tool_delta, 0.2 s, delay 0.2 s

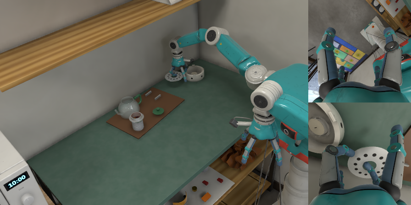R 35 1035 1685, 1 100 1, -93 1 -37, 32, tips 0 -23 111, 85 0 117, 0 22 112, -80 0 120. L 255 765 740, 0 100 0, -55 0 84, 126, tips 0 73 123, 73 0 123, 0 -73 123, -73 0 123. Base. Camera 1109, -7 59 81, 99 12 0

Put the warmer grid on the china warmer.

R476406493500500494485t500514491i495500503m500478485r503500501 L500500500 B500500500
